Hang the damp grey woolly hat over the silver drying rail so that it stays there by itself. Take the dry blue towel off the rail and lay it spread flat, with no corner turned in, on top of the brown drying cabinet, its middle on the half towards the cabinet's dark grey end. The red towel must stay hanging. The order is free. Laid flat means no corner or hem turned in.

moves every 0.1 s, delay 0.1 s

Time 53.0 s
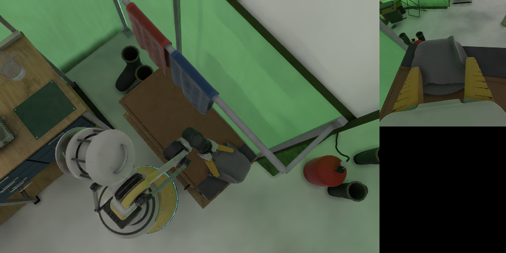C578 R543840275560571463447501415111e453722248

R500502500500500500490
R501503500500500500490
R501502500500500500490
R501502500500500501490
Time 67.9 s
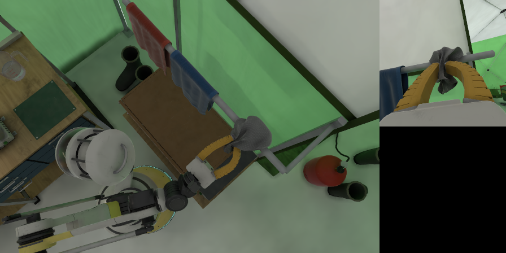C578 R534701281570462561566501425011e382731212

hold
hold
R500500500501499500500
hold
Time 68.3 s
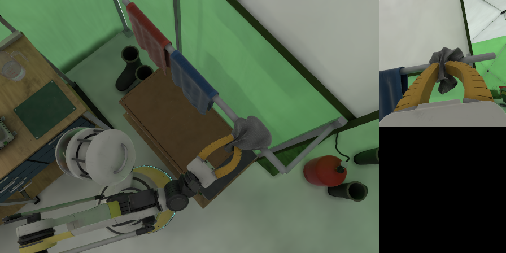C578 R534701281569462561566500425011e382730212

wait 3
R500500500
hold
hold
R500500500500500500535
hold
hold
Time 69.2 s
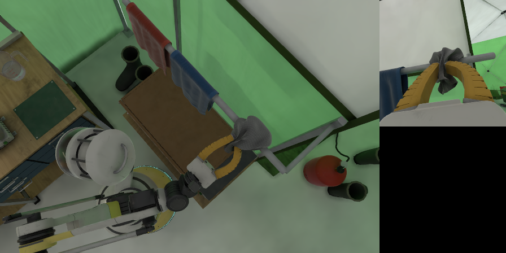C578 R534701281569462561566499425011e382730212

hold
hold
hold
hold
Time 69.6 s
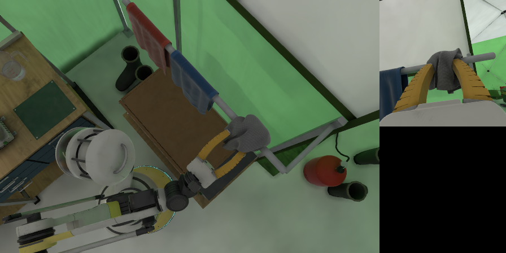C578 R534701281569462561566500425050e382730212

hold
hold
hold
hold
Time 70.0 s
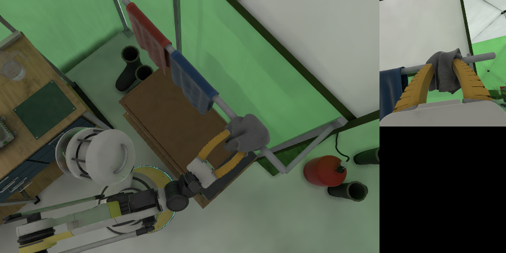C578 R534701281569462561566500425050e382730212

hold
hold
hold
hold
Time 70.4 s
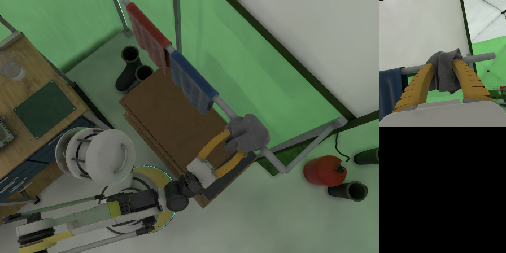C578 R534701281569462561566500425050e382730212

hold
hold
hold
hold
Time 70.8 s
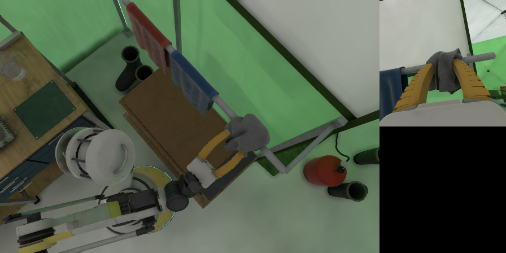C578 R534701281569462561566500425050e382730212

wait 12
R500500500500500500540
R500500500500500500540
R500500500500500500540
R500500500500500500540
R500500500500500500540
R500500500500500500540
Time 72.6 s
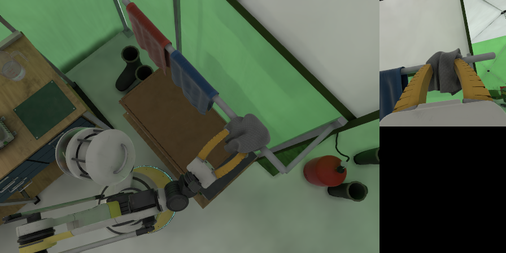C578 R534701281569462561566500425068e382730212

R500500500500500500520
hold
hold
hold
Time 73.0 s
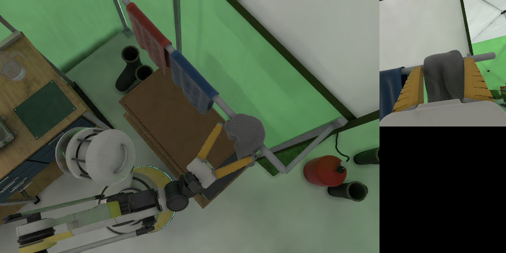C578 R534701281569462561566500425111e382730212

hold
hold
hold
hold
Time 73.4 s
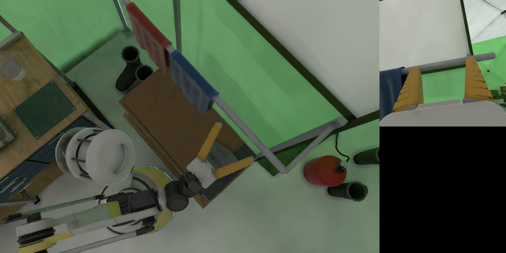C578 R534701281569462561566500425111e382730212

hold
hold
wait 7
R497503498499501499500
R493508495497501498500
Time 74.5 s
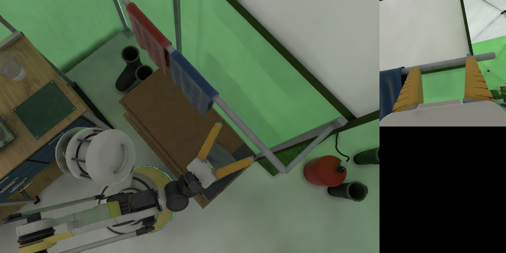C578 R534701281569462561566500425111e382730212

R488516490493502497500
R486525487488502495500
R486534487482502494500
R487541489477501494500
